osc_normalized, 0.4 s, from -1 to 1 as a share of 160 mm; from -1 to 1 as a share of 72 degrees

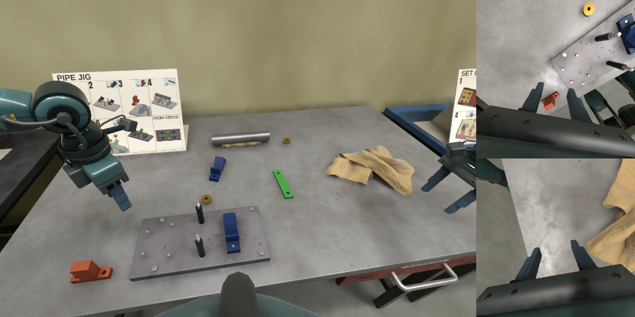R 439 -507 917, -4 22 -97, 99 16 -1, 58. L 387 255 984, 0 0 -100, -65 -76 0, 46. Base. Head 0 41. Camera 113 1 1335, 75 0 -66, 0 -100 0

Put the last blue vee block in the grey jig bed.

[0.000, 0.000, 0.000, 0.000, 0.000, 0.000, -0.05, 0.000, 0.000, 0.000, 0.000, 0.000, 0.000, 0.16, -0.085, -0.153, 0.166, 0.000, 0.000]
